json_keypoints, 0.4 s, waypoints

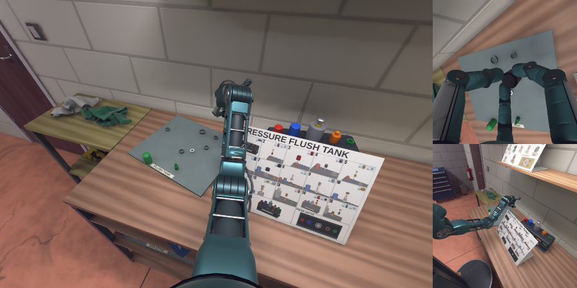R 767 -35 214, 50 8 -86, -85 -14 -50, 18, tips 0 -11 148, 18 10 151, -18 10 152. Base. Camera 112 0 667, 71 0 -70, 0 -100 0
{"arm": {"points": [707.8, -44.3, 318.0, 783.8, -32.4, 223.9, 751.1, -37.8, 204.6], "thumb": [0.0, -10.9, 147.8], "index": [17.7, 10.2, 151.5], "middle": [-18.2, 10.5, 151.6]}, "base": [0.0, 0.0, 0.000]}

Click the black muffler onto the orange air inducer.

{"arm": {"points": [671.8, -165.6, 382.6, 742.5, -163.4, 285.0, 722.3, -164.1, 273.2], "thumb": [0.0, -10.5, 148.2], "index": [5.9, 2.9, 145.8], "middle": [-6.0, 4.0, 145.9]}, "base": [-0.1, 0.0, 0.000]}
